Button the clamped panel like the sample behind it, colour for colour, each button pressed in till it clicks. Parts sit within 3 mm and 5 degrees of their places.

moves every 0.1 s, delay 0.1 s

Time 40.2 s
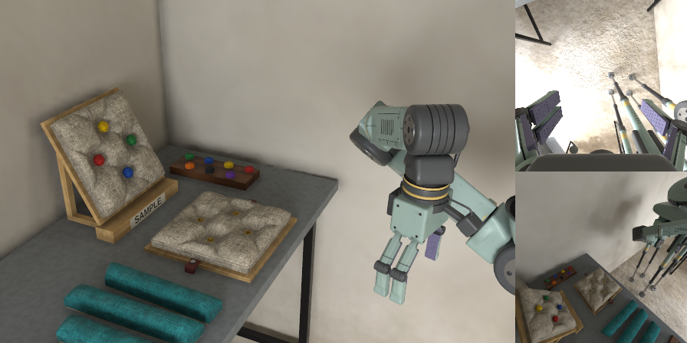C527 R560635427500600500566500575120e561612509

hold
B502501499
B508503497
B517507495
B526511492
B534514490
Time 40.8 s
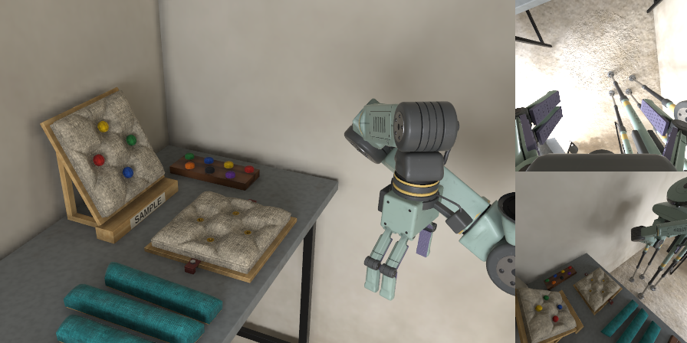C527 R555635430500600500567500574120e558612511

B541516487
B547519486
B554521483
B559523482
B562524481
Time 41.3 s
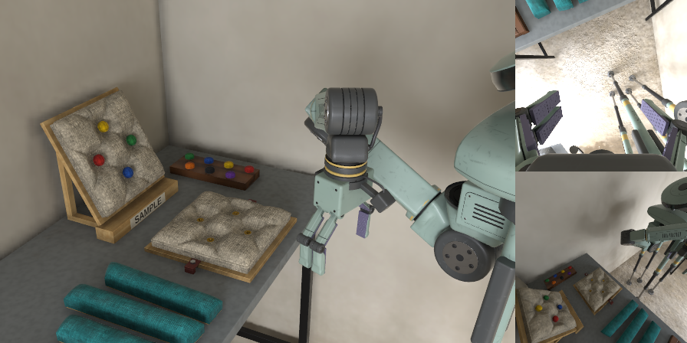C527 R530635445500600500571500571120e540612525

B563525481
B565526480
B565526479
B565525480
B562524481
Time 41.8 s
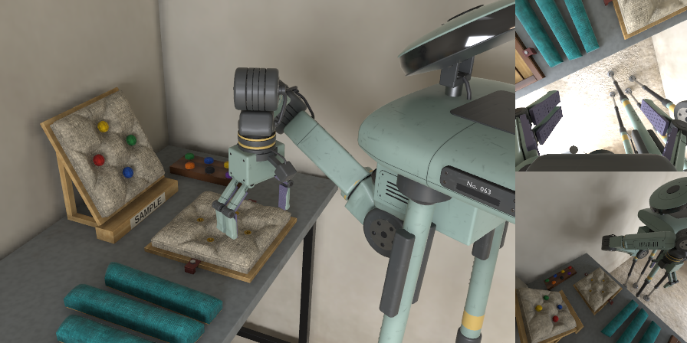C527 R497635469500600500576500565120e513612548

B558523482
B553521483
B548519485
B543517487
B535514489
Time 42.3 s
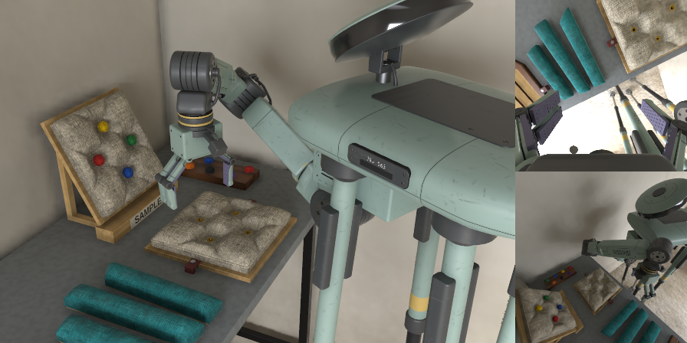C527 R470635492500600500580500560120e490612570

B527511492
B518508494
B510504497
hold
hold
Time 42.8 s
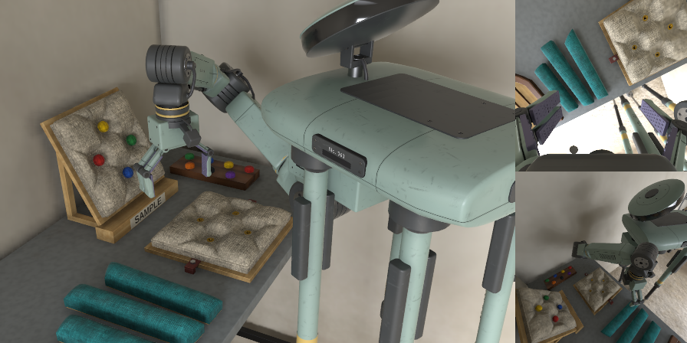C527 R461635500500600500581500558120e481612580

hold
hold
hold
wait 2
R500503500e500503500
R500509500e500509500
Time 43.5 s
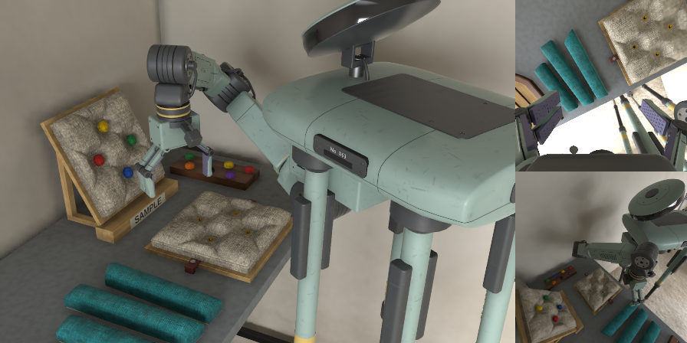C527 R461635500500600500581500558120e481612580

R500516500e500516500
R500522500e500521501
R500527500e499524502
R500523500e500521501
R500521500e500521500
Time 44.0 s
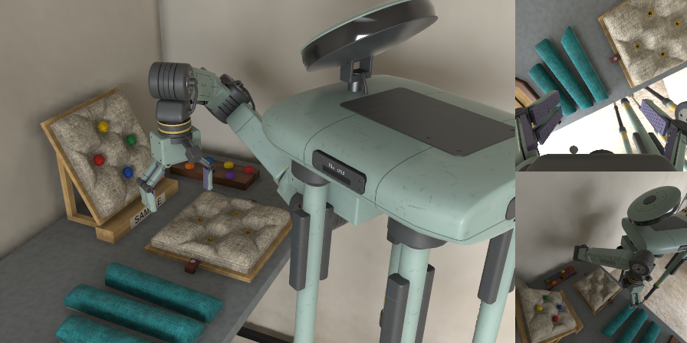C527 R461645500500600500581500558120e481621580

R500520500e500521500
R500521500e500521500
R500520500e500520500
R500519500e500519500
R500519500e500520500
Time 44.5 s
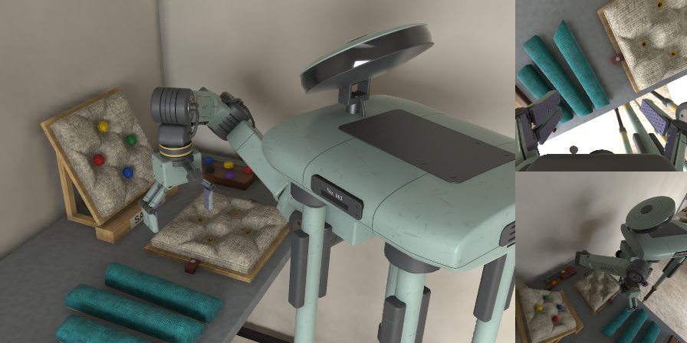C527 R461656500500600500581500558120e481632580

R500520500e500520500
R500520500e500520500
R500519500e500519500
R500515500e501518499
R500509500e501513498
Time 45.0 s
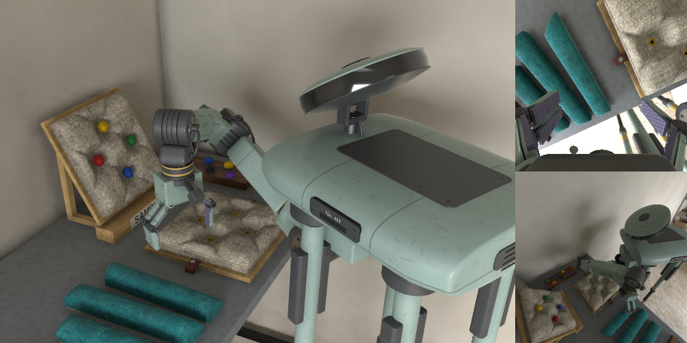C527 R461667500500600500581500558120e481643580

hold
hold
hold
hold
hold
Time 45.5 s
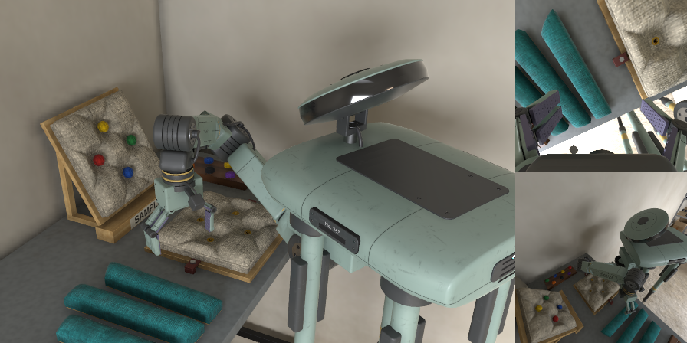C527 R461669500500600500581500558120e481646580

R503502511500499500460
R506503524500497500460
R509504538500497500460e524512529
R511505547500497500460e539509535
R513505553500497500460e553505537
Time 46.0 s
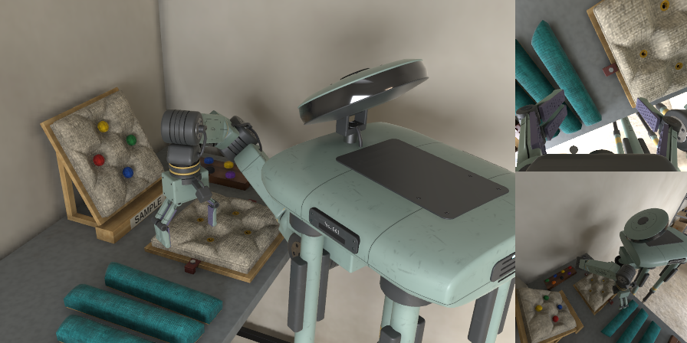C527 R464670512500600500579500561105e486650587

R514505553500497499460e561501533
R514505553501497499460e566498526
R514505554501497500460e569499520
R513505554501497500500e568500514
R513505553501497500500e565499507
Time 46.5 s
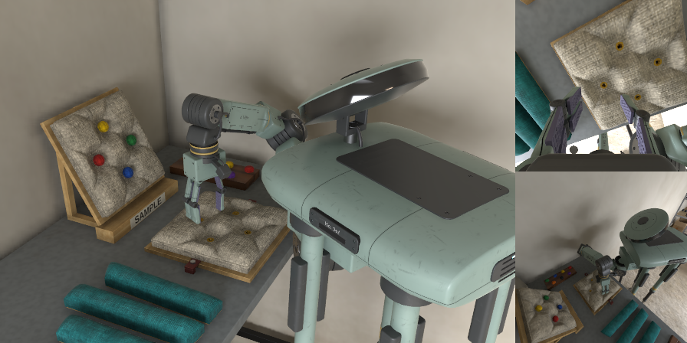C527 R471673541500600499575501566059e519652604

R513505553501497499500e560500502
R513505554500497499500e554503499
R513506555500497500500e552501494
R513505555501496500500e546501493
R513504554502496500500e538500491
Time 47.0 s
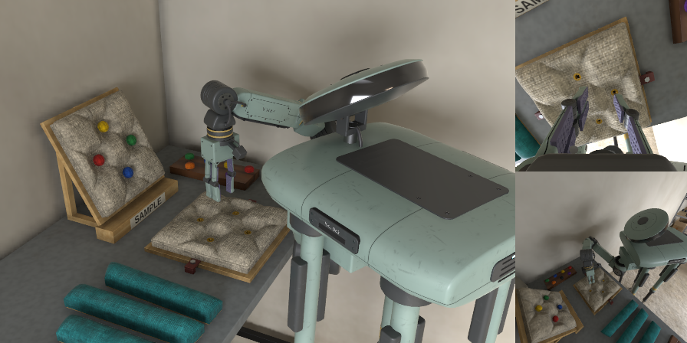C527 R478676571500600499572501570042e551653605

R513505553501497500500e533498489
R513506554501497500500e527500491
R512505554501497500500e521499492
R512506555501497500500e517500493
R513507554501497500500e511506498
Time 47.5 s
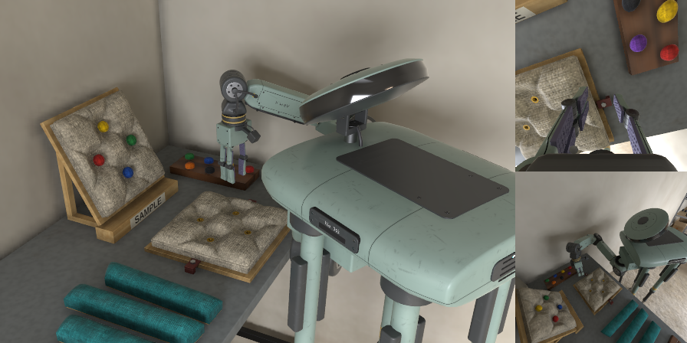C527 R485679600500600499567501574042e568653601

R512508554501497500500e505512503
R511509553501497500500e501512505
R510510548e503501499
R509511542e502496497
R506508530
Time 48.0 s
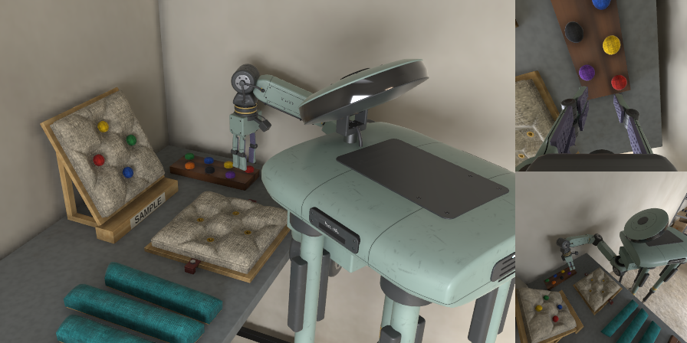C527 R492684627500600499564501577042e571657601

R503505518
R500502508
hold
R499500500
hold
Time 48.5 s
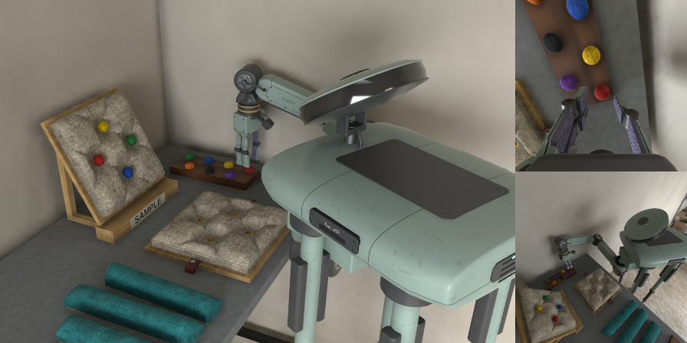C527 R494686634500600500564500577042e571657601

R500501500
R499508501
R499515502
R500515501
R500509500
R500505500
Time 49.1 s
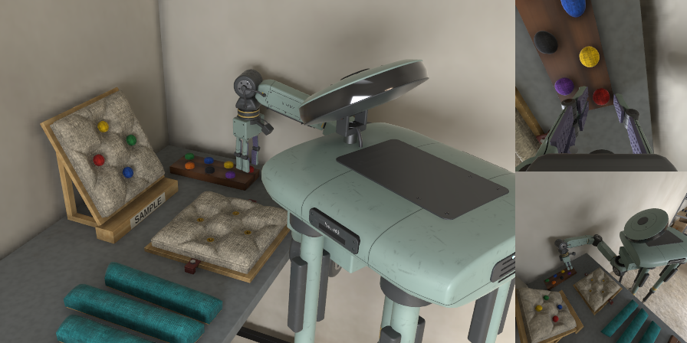C527 R493691634500600500564500577042e572660601

hold
hold
R500499500500500500477
hold
R500500500
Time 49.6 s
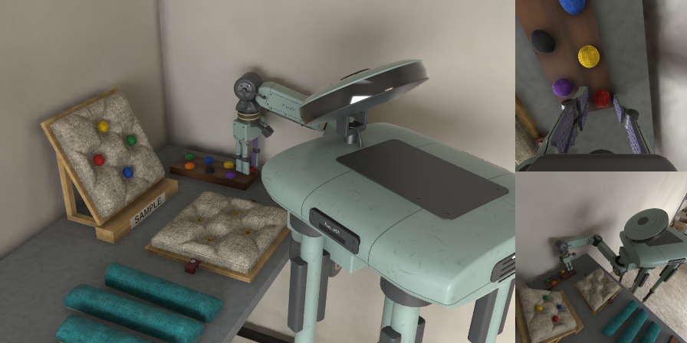C527 R493691634500600500564500577042e572660601

hold
hold
hold
hold
hold
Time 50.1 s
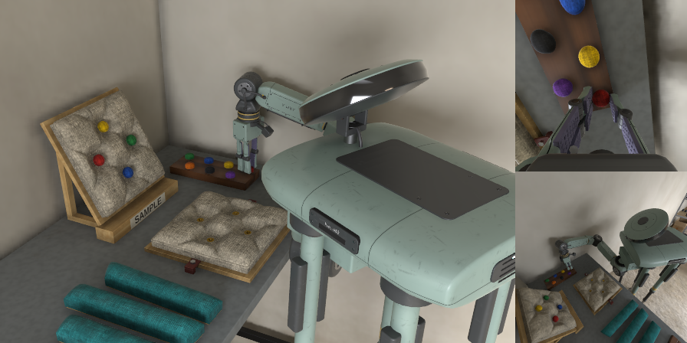C527 R493691634500600500564500577028e572660601

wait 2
R500491500
R500481499
R498472492
R496469483
R492474468500498500500
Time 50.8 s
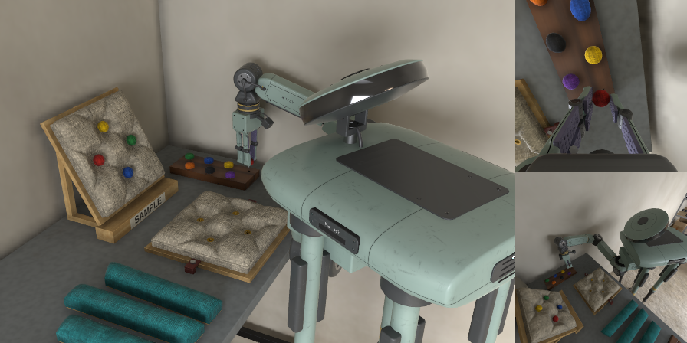C527 R493681631500600500564500577028e570655600

R489484455500496500500e501486493
R488493447500495500500e502488493
R487498444499495500500e500490495
R487501445499495500500
R487500446499495500500
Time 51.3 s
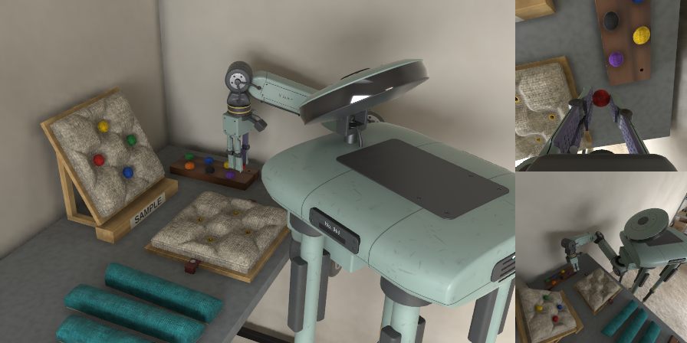C527 R487676606500600501558499582028e571649597

R487500445499495500500
R487501444499495500500e489487497
R487501446499495500500e485488498
R487500445499495500500e476497507
R487500445499495500500e470499510
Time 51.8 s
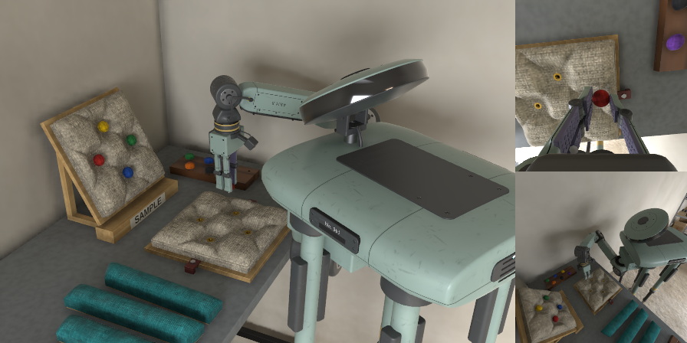C527 R480676577500600501550499587028e565643596

R487501445498495500500e464499510
R486501445499495500500e456501511
R487502447499495500500e453500508
R489507452e454503507
R491512462499499501500e463504504
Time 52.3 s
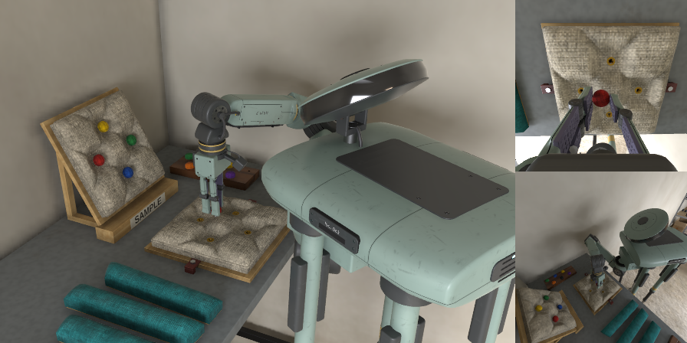C527 R474677548501600501542499591028e544642600

R494515477e476507504
R497514490e487509505
R499508497e494508505
Re498503502
R500500500
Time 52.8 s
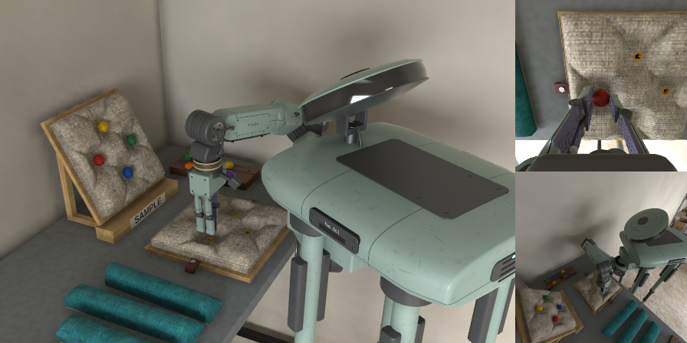C527 R472683540500600500542500591028e533645602

hold
R500501501
R500505500
R500510500
R500512500
R500511500
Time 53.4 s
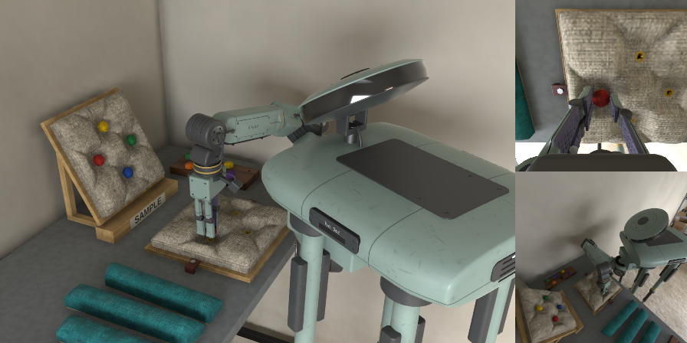C527 R472686540500600500542500591028e533646603

R500509500
R500508500
R500508500
R500507500
R501508501
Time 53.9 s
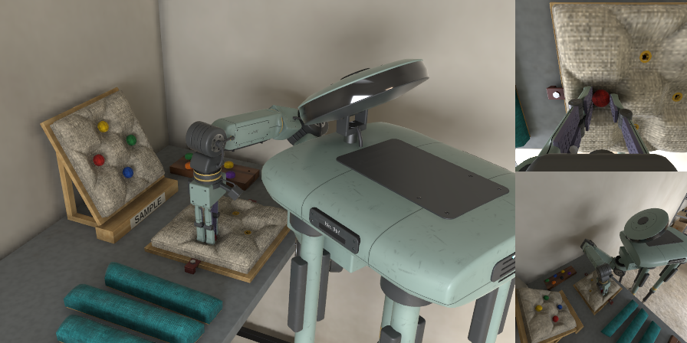C527 R472690539500600500542500591028e532648604

R501510501
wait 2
R500507501
R500504501
R501502500
R501500500
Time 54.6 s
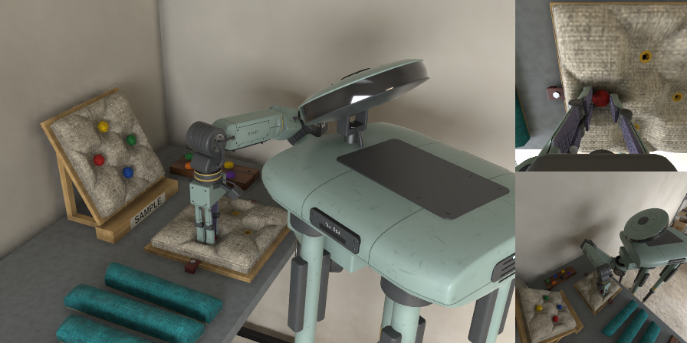C527 R472690539499600500542500591028e532648604

hold
hold
R500499501500499499510
R500499501500499499505
hold
hold
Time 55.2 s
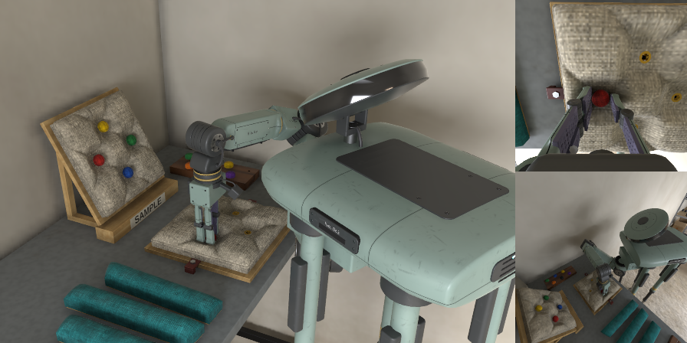C527 R472689540500600500541500591033e532648604

R500494500500500500509e503495498
R500484501
R501479512
R502480530
R503485545500502500500
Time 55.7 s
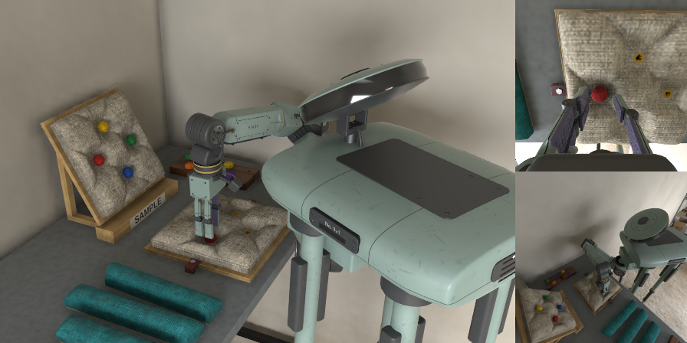C527 R472684542500600500541500591042e534647603

R503493552500504500500
R503498555501505500500e528516506
R504500556501506500500e535504498
R504500554501506500500e533498494
R503501554501506500500e529493491
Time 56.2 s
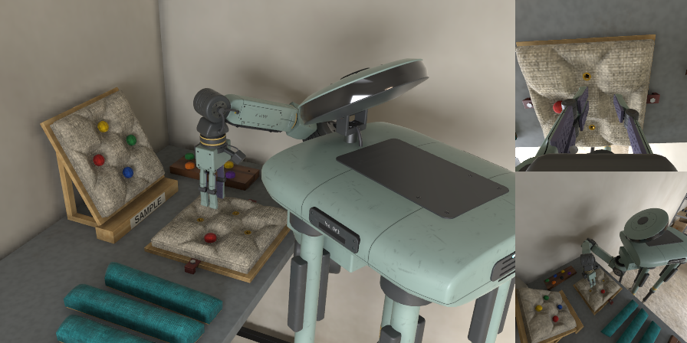C527 R473680569500600499547501588042e548654606

R503501556501506500500e522497494
R504500556501506500500e514503498
R503500555501506500500e508504500
R503500556501506500500e508494495
R503500555501506500500e506491494
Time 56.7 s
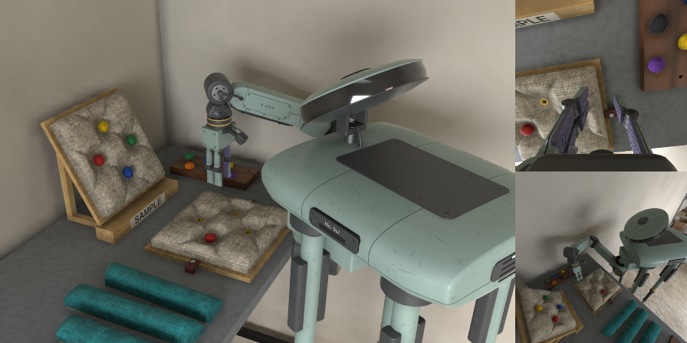C527 R475680598500600499557501582042e558655604

R503500555501506500500
R503501555502506500500
R503502555502506500500
R503504551501506500500
R502508543501506500500
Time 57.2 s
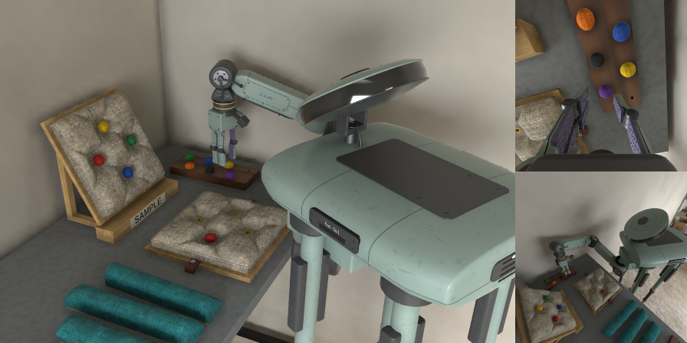C527 R477680627500600499565501576042e557654604

R501511531501504500500
R500511517502502500500
R500509507
R500504502501500500500
hold
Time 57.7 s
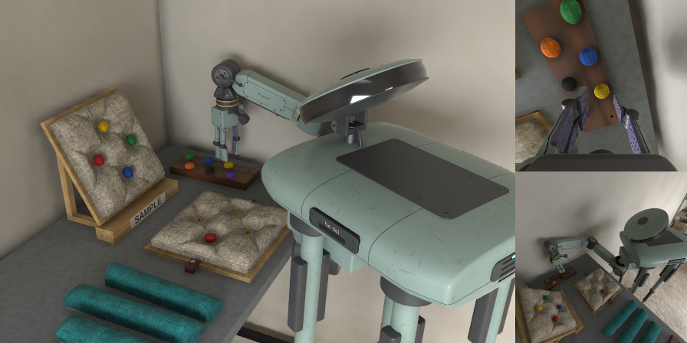C527 R478685641500600500570500571042e554657606

R499500500
hold
R500503500
R500508501
R500512501
R500513500
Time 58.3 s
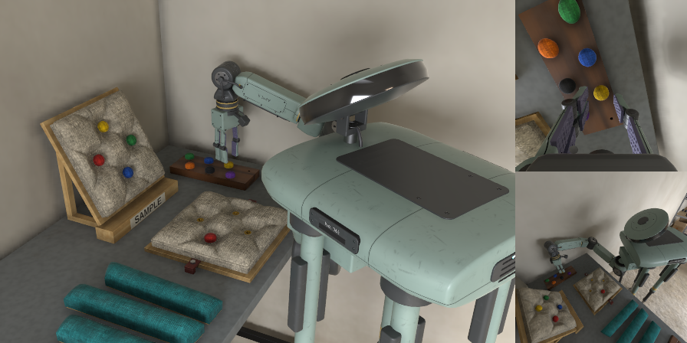C527 R478686642500600500570500571042e554658607

R501511500
R501507500
R500504500
hold
hold
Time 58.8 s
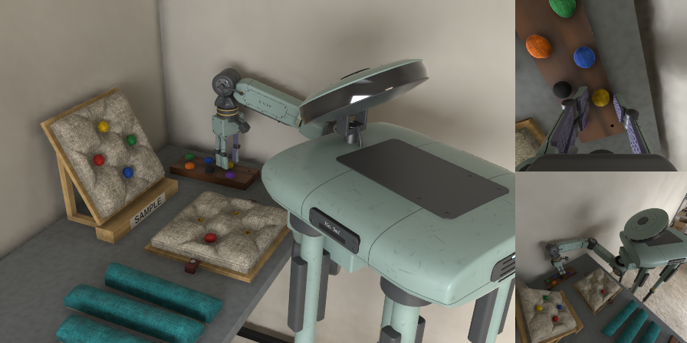C527 R478691642500600500570500571042e556660607

R500500500500500500478
hold
hold
hold
hold
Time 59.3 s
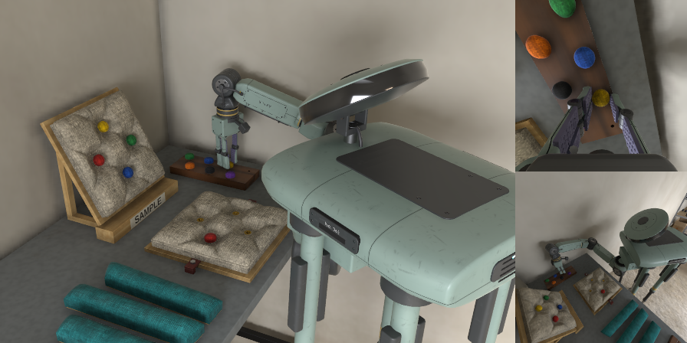C527 R478691642500600500570500571028e556660607

hold
hold
hold
R500492500
R500482499
R498473494500500500490
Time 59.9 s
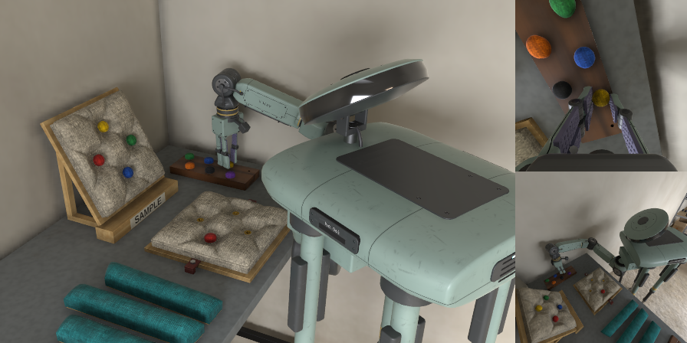C527 R478689642500600500570500571028e555659607

R497469486
R494474470500497500500
R492482456500494500500
R491492449500492500500e505490494
R491497446499492500500
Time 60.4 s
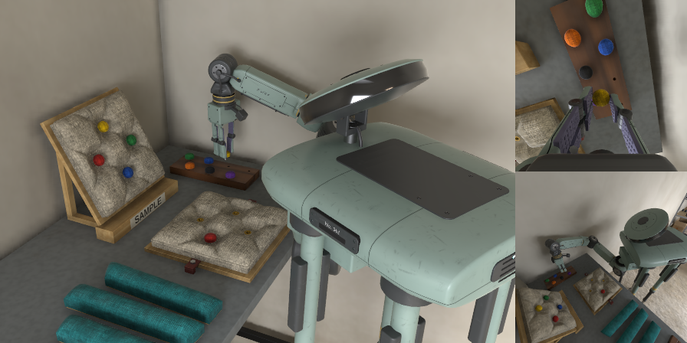C527 R475677630500600501567500574028e554653605

R491500446499492500500
R490501446499492500500
R489500446499492500500
R489500446499492500500
R490501445499492500500
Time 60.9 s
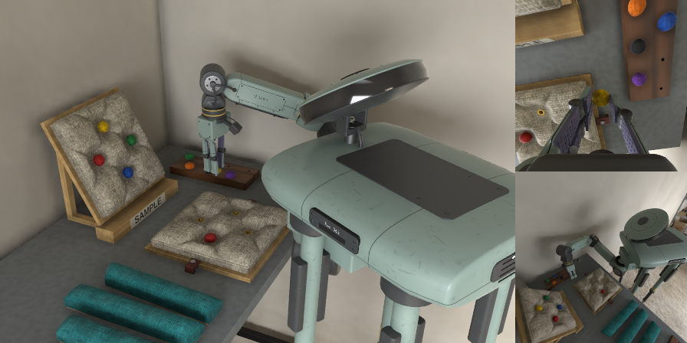C527 R470676601500600501555499583028e554650603

R491501447499492500500e487489497
R490501446499492500500e484487496
R490501447499493500500e481488496
R491507455499496500500e480496500
R493512464e478507506
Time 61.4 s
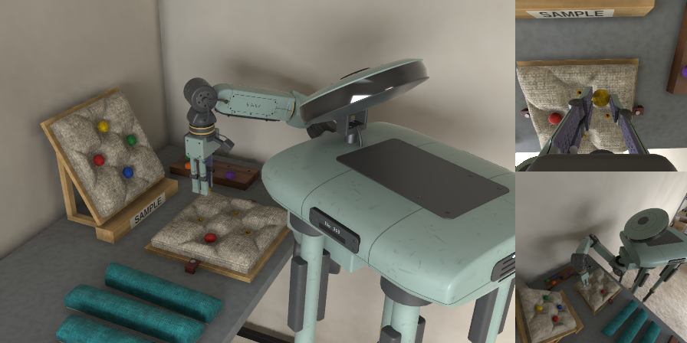C527 R465677573500600501543499590028e546644601

R496514478e484512508
R498512491
R500508497
R500503499
hold
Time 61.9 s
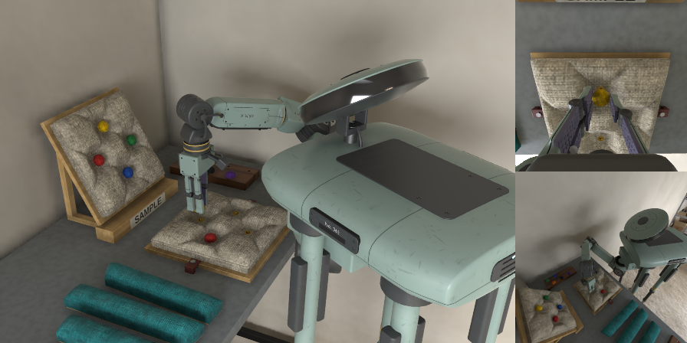C527 R464682562500600500542500591028e540647603

hold
R500505501
R500511501
R500513500
R500511500
R500510500
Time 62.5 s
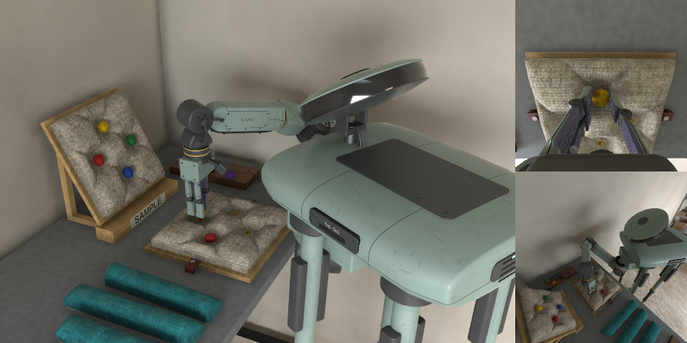C527 R464686562500600500542500591028e540648604

R500509500
R500508500
R500507500
R500507500
R500509501
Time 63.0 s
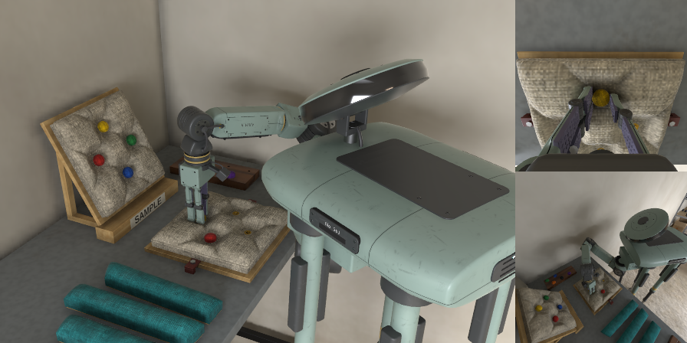C527 R463690562500600500542500591028e540650605

R500510501
R500509501
R500507500
R500504500
R500501500
R500500501
R500499501
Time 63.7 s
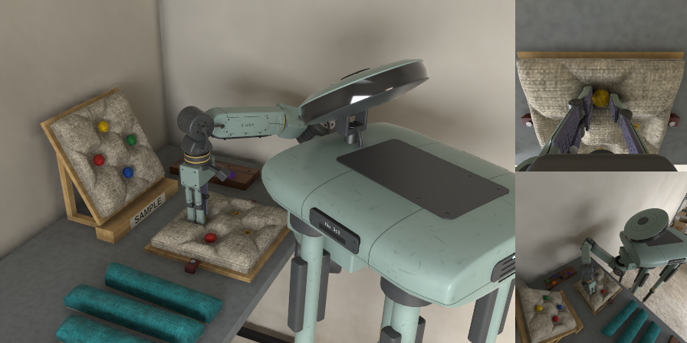C527 R463690562500600500542500591028e540650605

hold
hold
R500499500500500500510
R500499500500500500505
hold
hold
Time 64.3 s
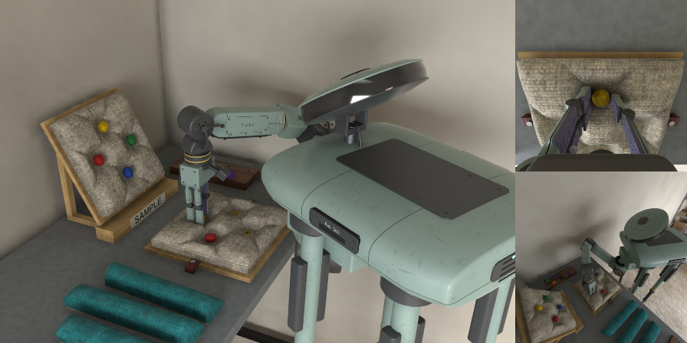C527 R464689562500600500542500591033e540650605

R500495501500500500509
R500485502
R500478511e503493496
R499479528e507498499
R499486543500501500500e509505502
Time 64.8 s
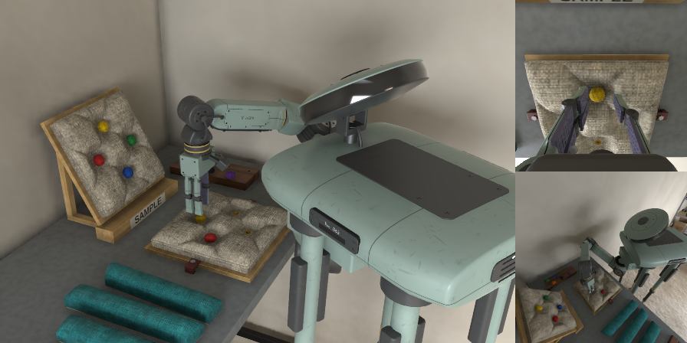C527 R463683565500600500542500591042e541648604

R499493551500504500500e511508503
R500498551500506499500
R500500552500507500500
R499501553501507500500
R499500554501507500500
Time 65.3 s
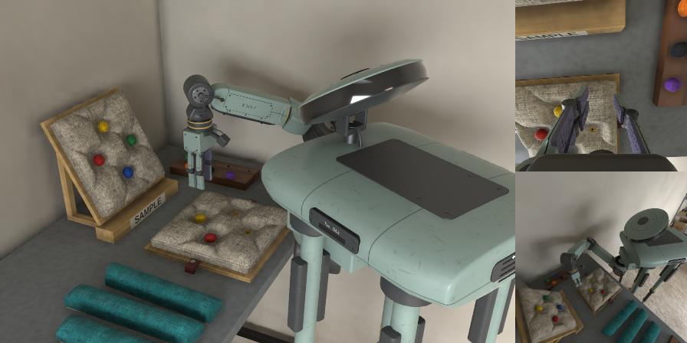C527 R463680593500600499550501587042e545652606

R499500552501506500500
R499501554501506500500
R499501554501507500500
R498500554501507500500
R499501554501507500500
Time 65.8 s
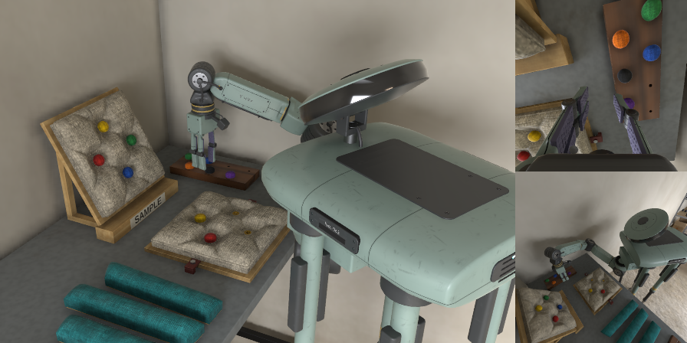C527 R462680621500600499560501580042e544656607

R499502552502507500500
R499504548502507500500
R498507541501506500500
R499511529501505500500
R499511516
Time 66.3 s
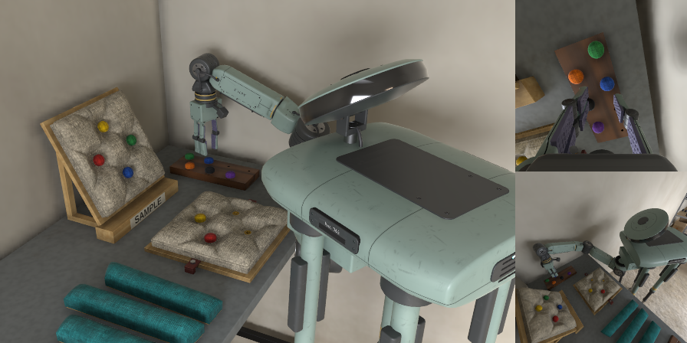C527 R462682646500600498569501572042e535657608

R499508506
hold
hold
hold
R500506500
R500512500
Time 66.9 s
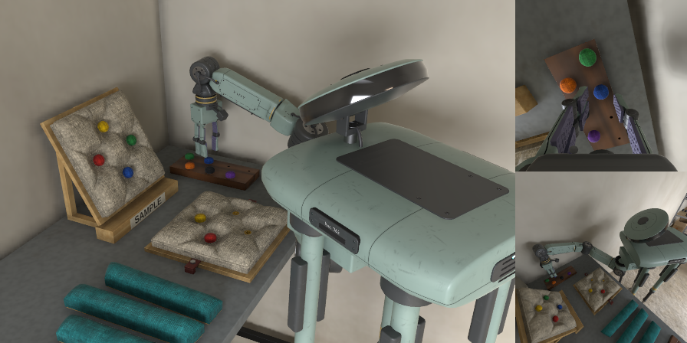C527 R462685649500600500570500571042e535658609

R500514500
R500512500
R500508501
R500506501
hold
